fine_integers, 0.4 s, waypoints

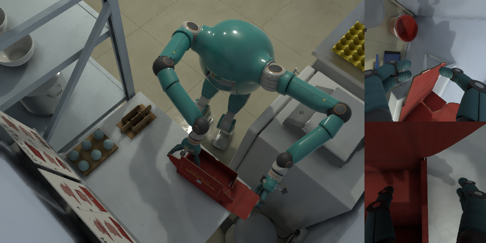R 625 80 32, 42 -3 -91, -6 -100 1, 126, tips 0 -75 145, 12 74 146, -12 74 146. L 607 442 3, 77 -4 -64, 64 14 76, 51, tips 0 35 132, 12 -33 134, -12 -34 133. Base. Camera 1053 287 1376, -40 -21 -89, -53 84 4
62525,8026,3220,30420,-796,6777,12610,0,-7520,14532,1151,7425,14618,-1152,7420,14618,60653,44218,336,15687,17704,6909,5108,0,3464,13209,1151,-3345,13355,-1152,-3362,13304,0,0,0

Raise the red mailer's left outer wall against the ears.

60559,9414,3424,30196,-1034,5009,12610,0,-7547,14533,1151,7438,14620,-1152,7404,14628,60653,44215,335,15687,17704,6908,5150,0,3474,13252,1151,-3374,13363,-1151,-3368,13262,14,-3,0
